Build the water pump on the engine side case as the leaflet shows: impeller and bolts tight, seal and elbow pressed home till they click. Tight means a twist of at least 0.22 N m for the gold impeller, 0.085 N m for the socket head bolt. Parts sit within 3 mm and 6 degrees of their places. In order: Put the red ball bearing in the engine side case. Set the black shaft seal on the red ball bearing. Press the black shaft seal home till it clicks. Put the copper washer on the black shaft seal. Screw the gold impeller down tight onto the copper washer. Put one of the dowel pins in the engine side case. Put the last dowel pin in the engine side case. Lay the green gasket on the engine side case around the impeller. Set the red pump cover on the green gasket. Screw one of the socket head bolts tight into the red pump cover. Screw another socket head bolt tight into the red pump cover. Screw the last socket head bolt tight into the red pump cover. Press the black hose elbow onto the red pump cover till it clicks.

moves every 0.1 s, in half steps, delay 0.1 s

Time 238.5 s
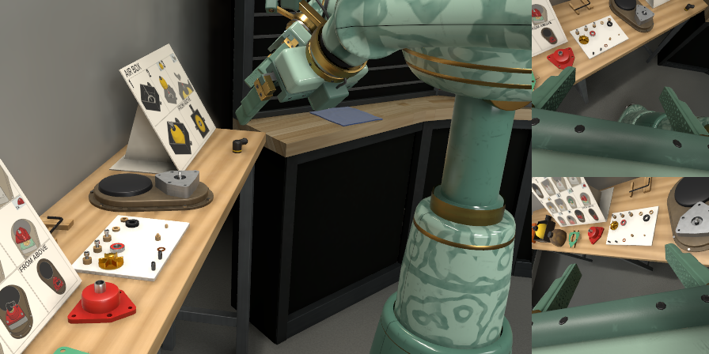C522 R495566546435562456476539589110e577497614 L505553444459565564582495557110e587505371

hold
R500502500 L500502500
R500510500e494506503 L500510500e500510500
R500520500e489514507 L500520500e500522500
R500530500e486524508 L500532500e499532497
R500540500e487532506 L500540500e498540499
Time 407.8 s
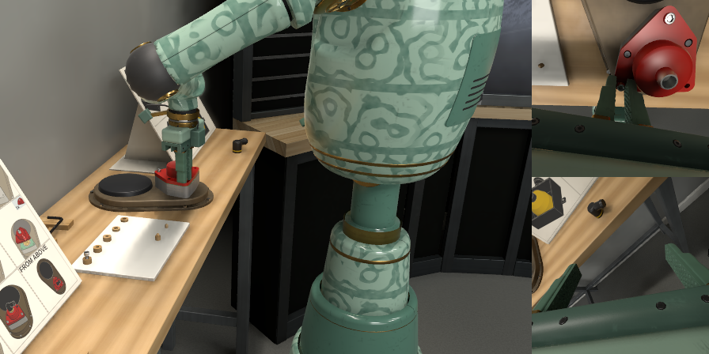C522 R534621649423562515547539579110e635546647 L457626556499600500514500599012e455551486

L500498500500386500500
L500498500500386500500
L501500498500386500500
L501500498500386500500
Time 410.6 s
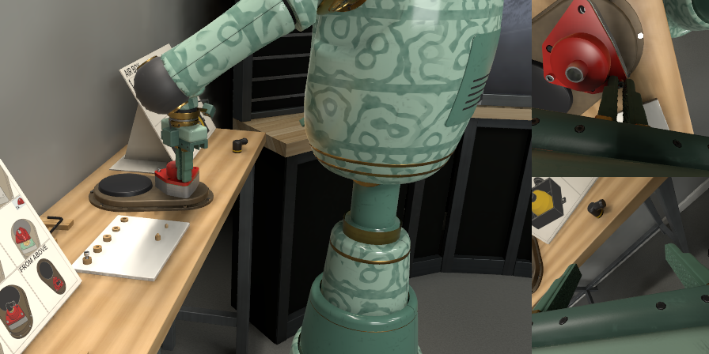C522 R534621649423562515547539579110e635546647 L457625556500600500568500427008e459556484

L502500501502538501500
L502500501500570500500
L502500501498596499500
L503500499500606500500
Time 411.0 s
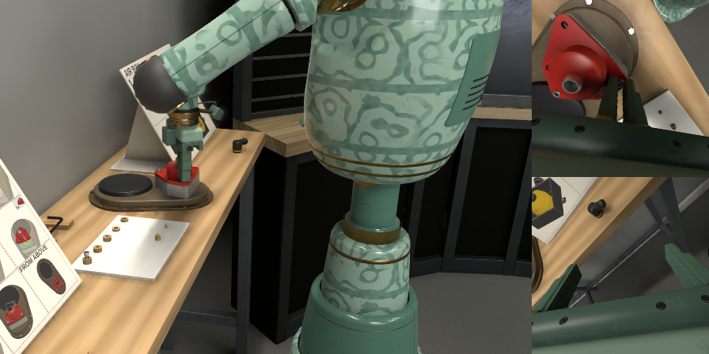C522 R534621649423562515547539579110e635546647 L457625556499600500528501404008e458555484

L503500499500610500500
L501500498498612499500
L501500498498612499500
L502500497498612499500
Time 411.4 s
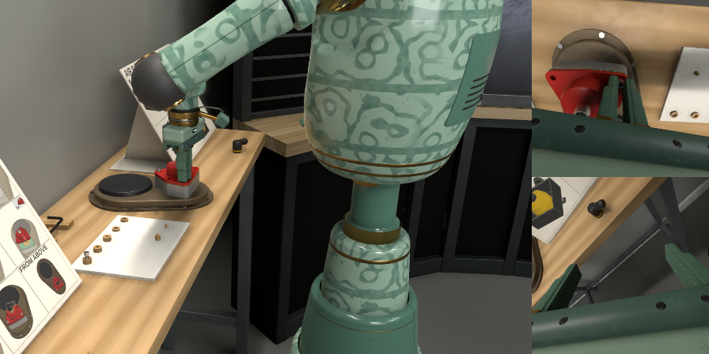C522 R534621649423562515547539579110e635546647 L457625556499600501450500413008e458554485

L502500497498610499500
L500500496498612499500
L500500496499612502500
L500500496499612502500
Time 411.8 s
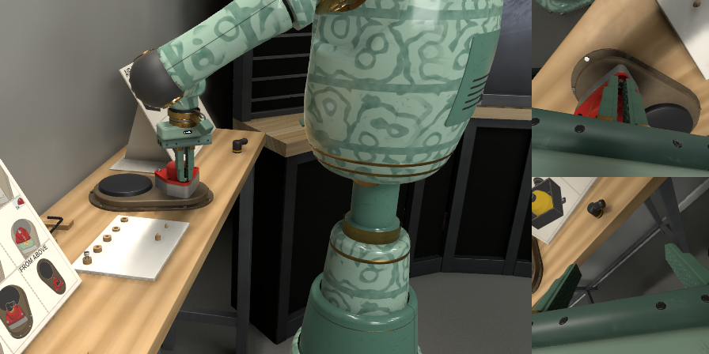C522 R534621649423562515547539579110e635546647 L458625556499600501403500476008e457553485

L499500495497612501500
L499500495497610501500
L499500495497612501500
L498500496499610502500
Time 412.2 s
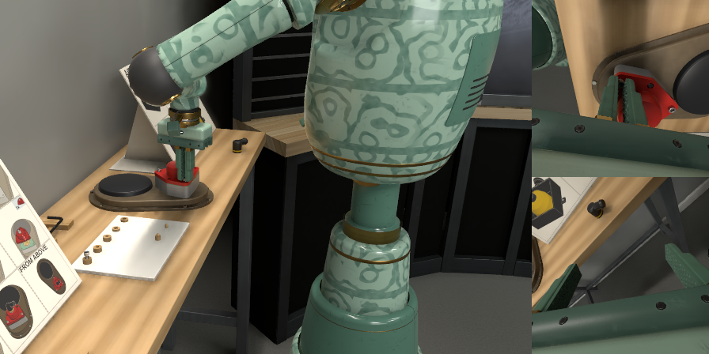C522 R534621649423562515547539579110e635546647 L458625556500600501416499554008e456552485

L496500495499610502500
L496500495499612502500
L496500495499612502500
L495500497499612502500
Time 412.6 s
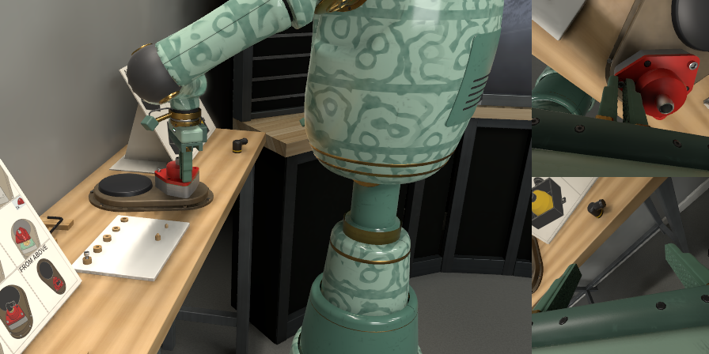C522 R534621649423562515547539579110e635546647 L458625556500600501481499598008e456551485

L495500497499612502500
L495500497499610502500
L494500499499610502500
L496500500500610500500
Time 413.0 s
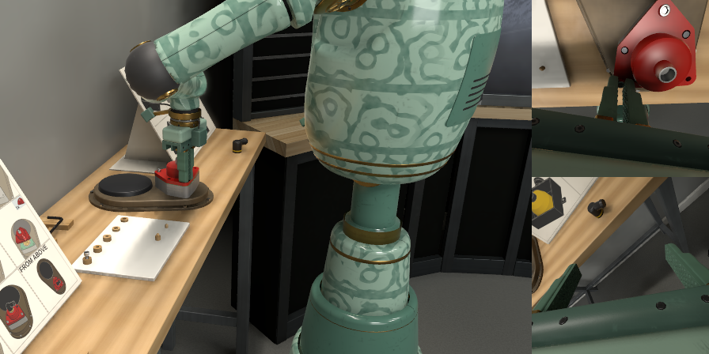C522 R534621649423562515547539579110e635546647 L458625556500600500558500582008e455550486

L496500500500612500500
L496500500500612500500
L497500501500610500500
L497500501502610501500
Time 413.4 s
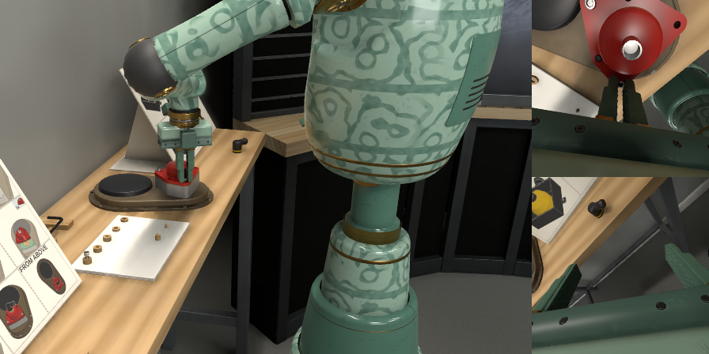C522 R534621649423562515547539579110e635546647 L458625555500600500599500515008e454549486

L497500501502604501510
L499498502500566500504
L499498502500518500500
L500500500500458500500
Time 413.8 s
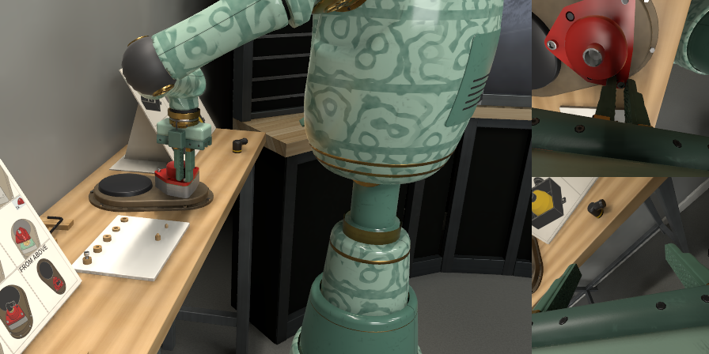C522 R534621649423562515547539579110e635546647 L458625556499600500594501467012e454548486

L501500498500412500500
L501500498500390500500
L500500500500386500500
L500500500500384500500
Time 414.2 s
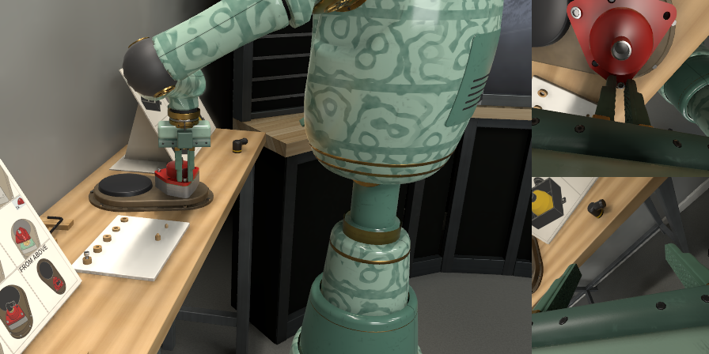C522 R534621649423562515547539579110e635546647 L458625556500600500593500536012e454549486

L500498500500386500500
L501498498499386502500
L501500498499386502500
L500500500502386501500
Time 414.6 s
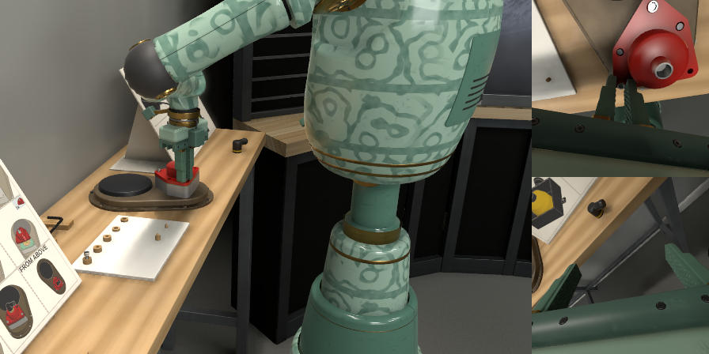C522 R534621649423562515547539579110e635546647 L458625556499600500536500593012e455550486

L500500500502386501500
L500500500500386500500
L500500500500386500500
L500498500500386500500
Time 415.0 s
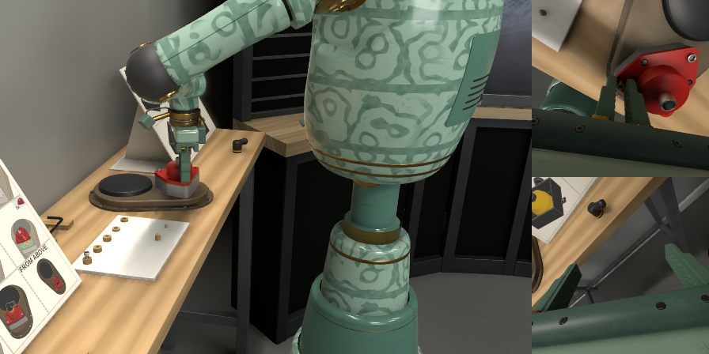C522 R534621649423562515547539579110e635546647 L458625556499600501456499590012e456551485

L500498500500386500500
L500500500500386500500
L500500500500386500500
L500500500500388500500
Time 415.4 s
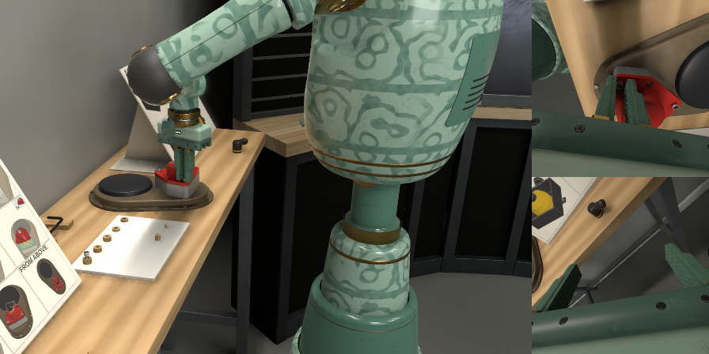C522 R534621649423562515547539579110e635546647 L458625556499600500404499528012e456552485

L500500500500386500500
L501500498500384500500
L501498498500386500500
L500498500500388500500
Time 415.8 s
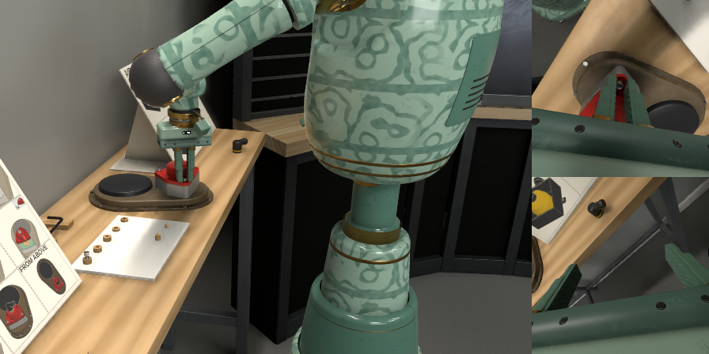C522 R534621649423562515547539579110e635546647 L458625556499600500415499448012e457553485

L500500500502386501500
L500500500502386501500
L500500500500386500500
L500500500500386500500
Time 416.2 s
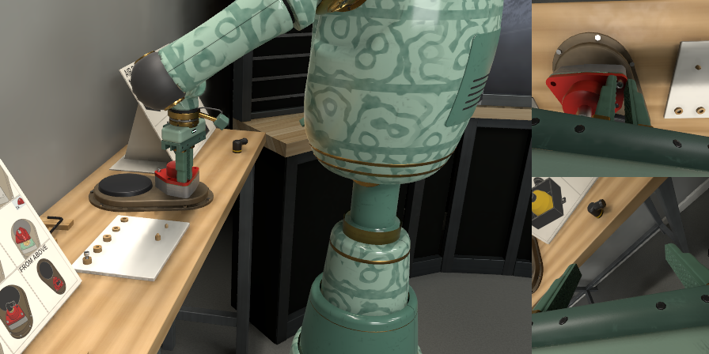C522 R534621649423562515547539579110e635546647 L457625556499600500481500402012e458554485

L500500500500388500500
L502498501500386500500
L503498499500394500500
L501500498502432501500
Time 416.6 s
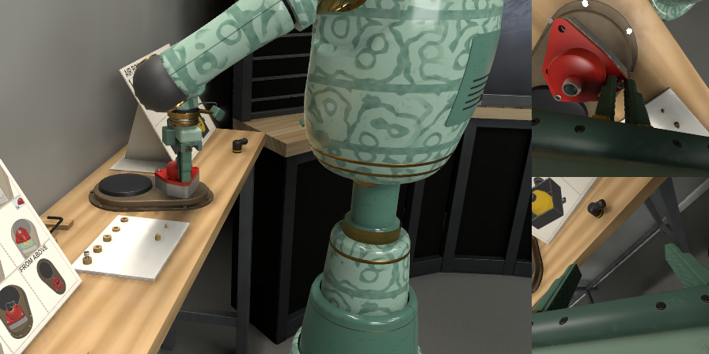C522 R534621649423562515547539579110e635546647 L458625556500600500557500418012e458555485

L498500499502474501500
L500500500
L500498500500500500500
hold
L500500500500500500488
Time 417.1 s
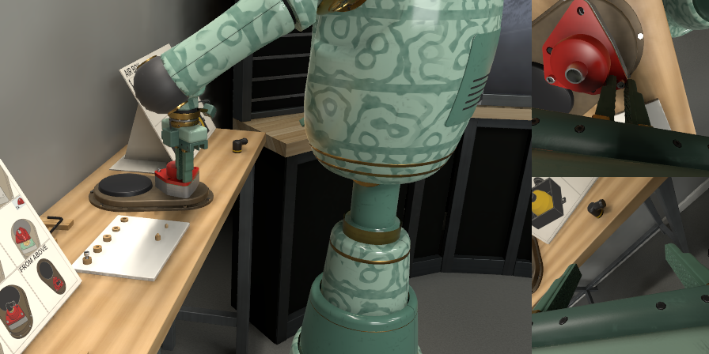C522 R534621649423562515547539579110e635546647 L457625556499600501567501425012e459556484

hold
L500500500
hold
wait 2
L500500500500546500500
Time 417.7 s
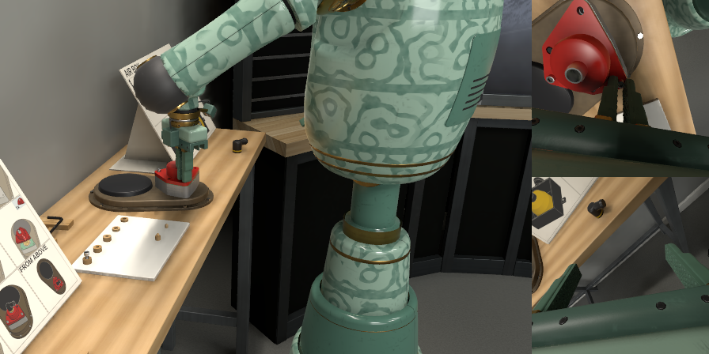C522 R534621649423562515547539579110e635546647 L458625556499600501567501425009e459556484

L500500500500592500500
L500500500500614500500
L501500498498614499500
L501500498498614499500
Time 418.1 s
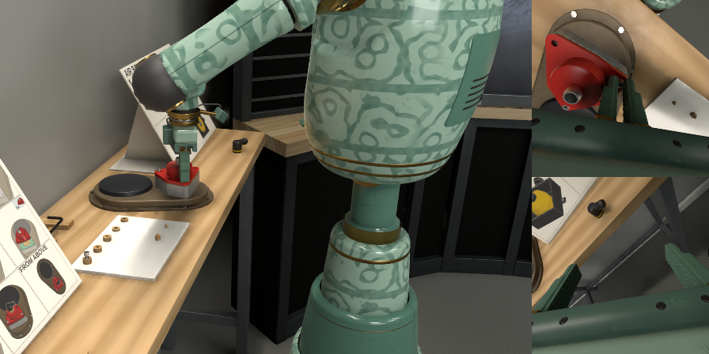C522 R534621649423562515547539579110e635546647 L457625556499600501499501400009e458555484

L501500498500614500500
L501500498500616500500
L501500498499612502500
L500500496497612501500
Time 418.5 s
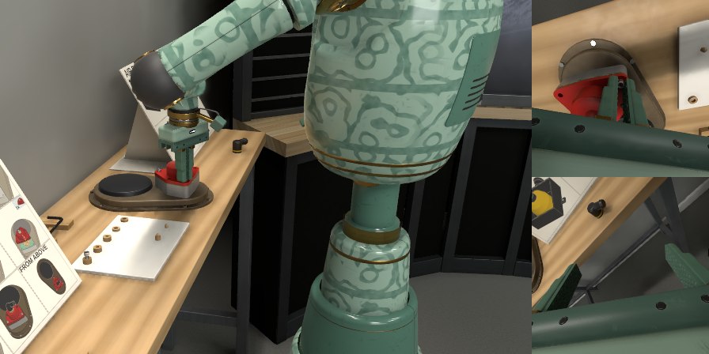C522 R534621649423562515547539579110e635546647 L458625556499600501426500432009e457554485

L500500496497614501500
L500500496498614499500
L500500496500614500500
L498500496499614502500
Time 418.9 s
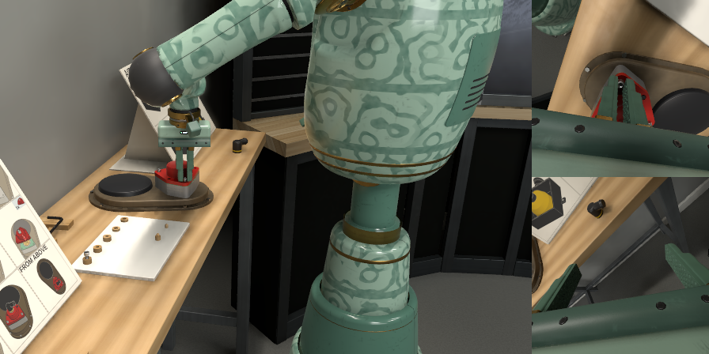C522 R534621649423562515547539579110e635546647 L458625556500600501400500509009e457553485

L498500496499614502500
L498500496499614502500
L498500496499614502500
L498500496499614502500
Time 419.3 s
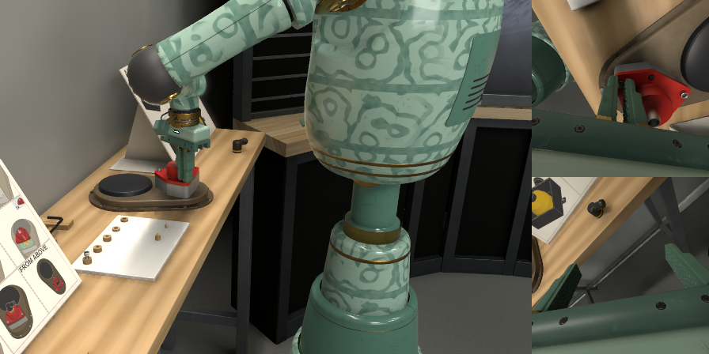C522 R534621649423562515547539579110e635546647 L458625556500600501439499579009e456551485

L498500496499614502500
L497500498499614502500
L497500498499614502500
L497500498499614502500
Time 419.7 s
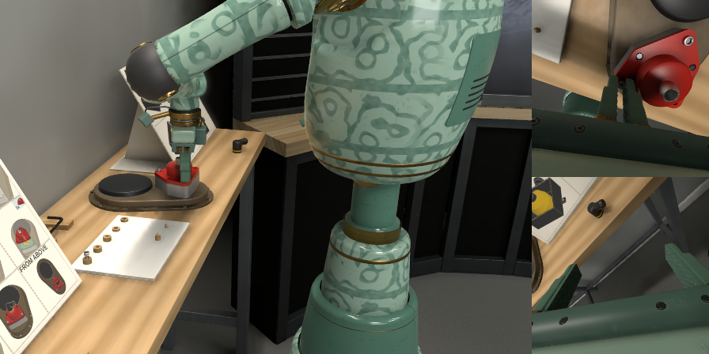C522 R534621649423562515547539579110e635546647 L458625556500600501517500598009e455550486

L497500498500614500500
L496500500500614500500
L496500500500614500500
L496500500499614502500
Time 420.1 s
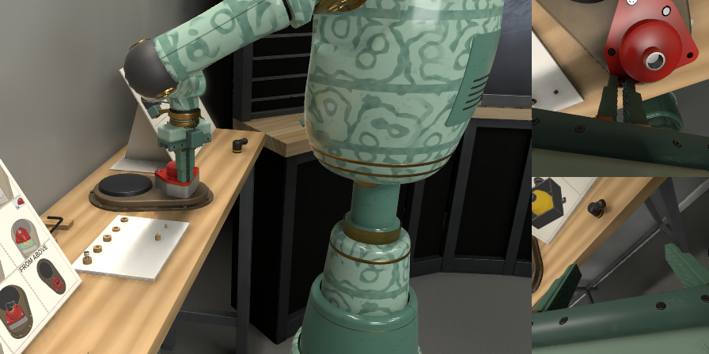C522 R534621649423562515547539579110e635546647 L458625556500600500584500554009e455549486

L497500501499614502500
L497500501500614500500
L497500501500606500510
L497500501500568500504
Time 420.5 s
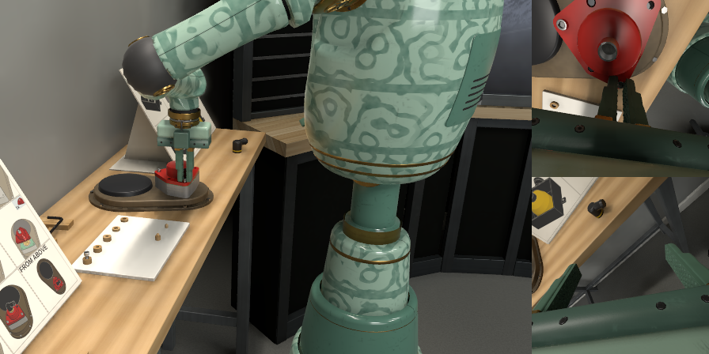C522 R534621649423562515547539579110e635546647 L458625556499600500597501476019e454548487

L500500500500518500500
L503498499502458501500
L501498498502412501500
L500500500500390500500
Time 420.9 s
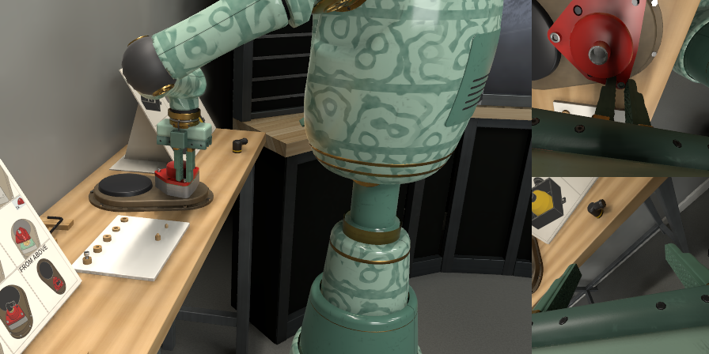C522 R534621649423562515547539579110e635546647 L458625556499600500600501496012e454549486

L500500500500384500500
L500500500500386500500
L500500500502386501500
L500500500502384501500
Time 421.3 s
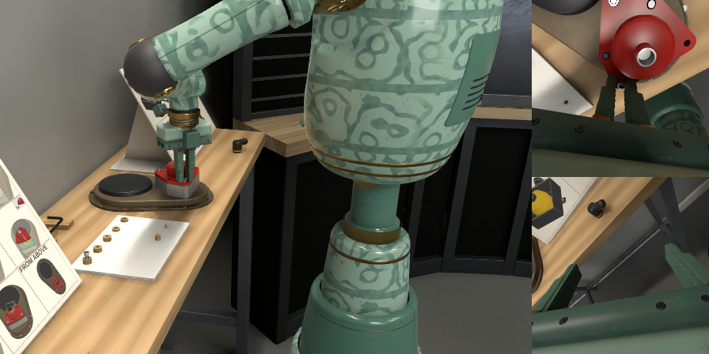C522 R534621649423562515547539579110e635546647 L457626556499600500571500571012e455550486

L501500498500384500500
L501500498500388500500
L500498500500388500500
L500498500500384500500
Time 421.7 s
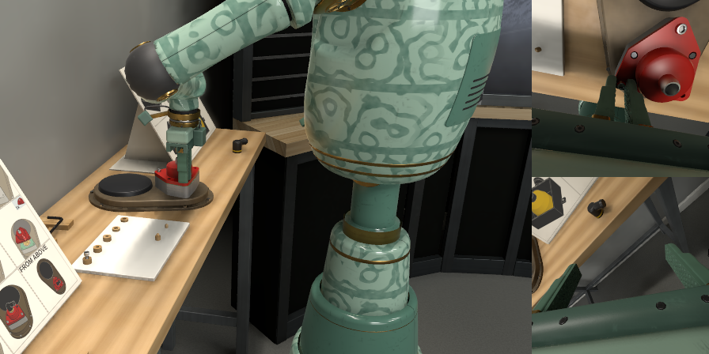C522 R534621649423562515547539579110e635546647 L458625556499600501496499600012e455551485

L500500500500384500500
L500500500500386500500
L500500500500388500500
L500500500500388500500
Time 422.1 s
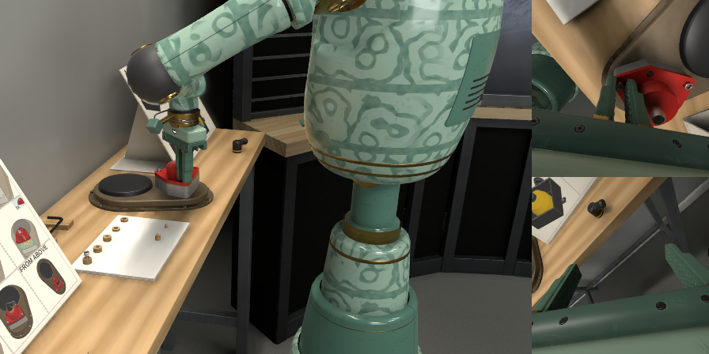C522 R534621649423562515547539579110e635546647 L458625556499600501423499564012e456552485

L500500500500386500500
L500498500500384500500
L500498500500386500500
L503500499500386500500
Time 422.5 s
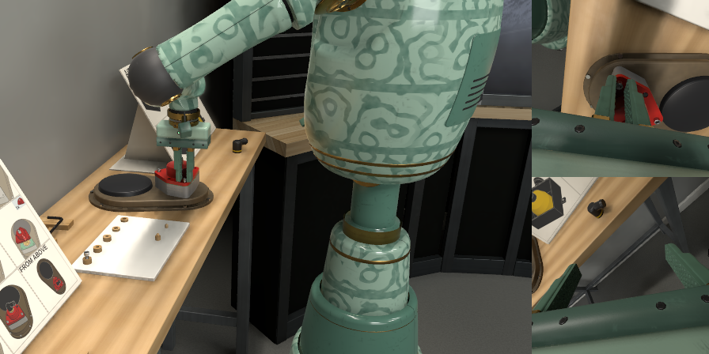C522 R534621649423562515547539579110e635546647 L457625556500600500401500487013e457553485

L500500500500386500500
L500500500500386500500
L500498500500386500500
L500498500500386500500
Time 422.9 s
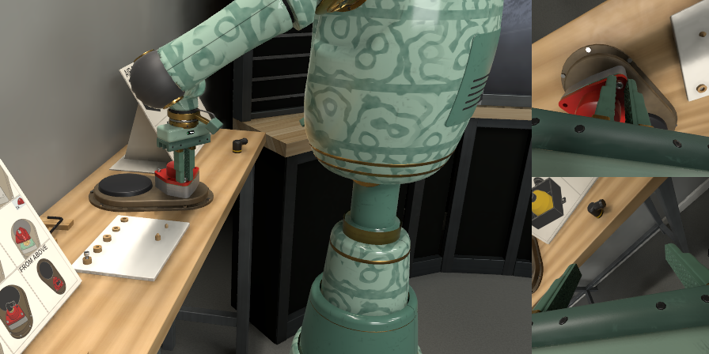C522 R534621649423562515547539579110e635546647 L457625556500600500443500418012e457554485

L500500500500386500500
L501500498500388500500
L503500499502386501500
L500500500502384501500
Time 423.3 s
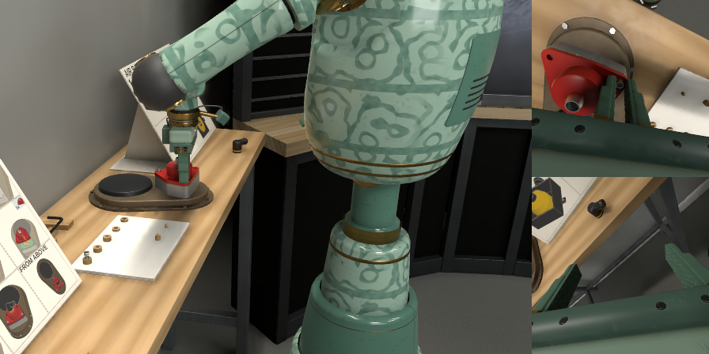C522 R534621649423562515547539579110e635546647 L458625556500600500522501402012e458555484

L500500500500394500500
L500500500500434500500
L502500501500474500500
hold
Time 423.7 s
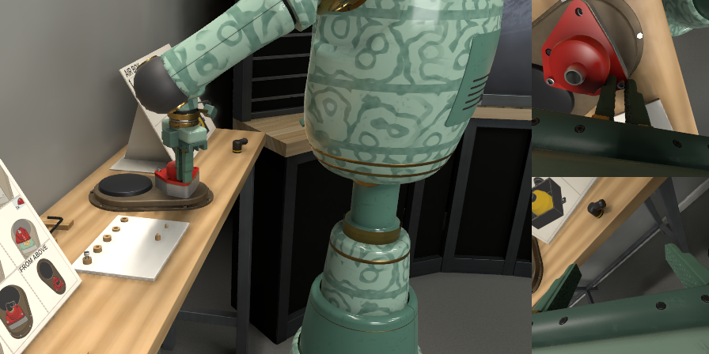C522 R534621649423562515547539579110e635546647 L457626556499600501567501425012e459556484

L501498498500500500487
hold
hold
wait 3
L500498500500546500500
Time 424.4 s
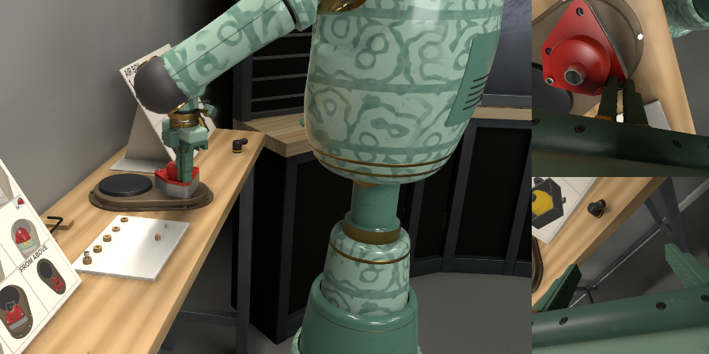C522 R534621649423562515547539579110e635546647 L458626556499600501567501425009e459556484

L500498500500592500500
L500498500500612500500
L500498500500614500500
L499498497499614502500
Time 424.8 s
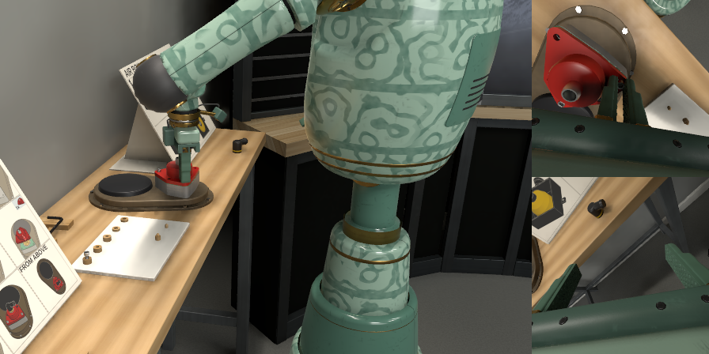C522 R534621649423562515547539579110e635546647 L458626556500600501510501401009e458555485

L499498497499614502500
L499498497500612500500
L499498497498614499500
L499498497497614501500
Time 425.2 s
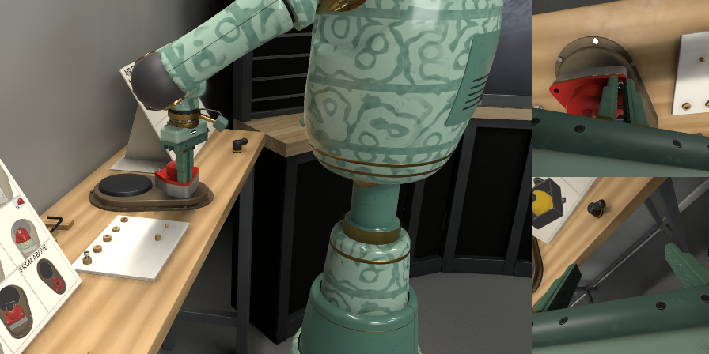C522 R534621649423562515547539579110e635546647 L458626556500600501434501425009e457554485

L499498497499616502500
L499498497499614502500
L499498497499614502500
L499498497499614502500
